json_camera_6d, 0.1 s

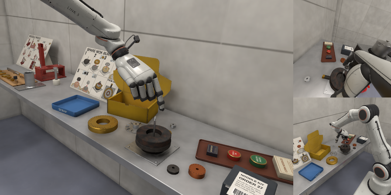R 8 11 818, 19 83 52, 64 29 -71, 82, tips 21 -4 177, 21 138 178, 9 62 105, -14 57 93, -30 56 82. Camera 1285, 7 -93 -36
{"arm": {"position": [0.008, 0.011, 0.818], "rotation": [0.743, -0.470, 0.477, 0.641, 0.294, -0.709], "gripper": 0.082, "thumb": [0.021, -0.004, 0.177], "index": [0.021, 0.138, 0.178], "middle": [0.009, 0.062, 0.105], "ring": [-0.014, 0.057, 0.093], "little": [-0.030, 0.056, 0.082]}}

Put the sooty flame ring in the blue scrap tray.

{"arm": {"position": [0.029, 0.029, 0.783], "rotation": [0.705, -0.453, 0.546, 0.694, 0.280, -0.664], "gripper": 0.099, "thumb": [0.022, -0.016, 0.175], "index": [0.022, 0.149, 0.176], "middle": [0.009, 0.062, 0.105], "ring": [-0.014, 0.057, 0.094], "little": [-0.030, 0.056, 0.085]}}
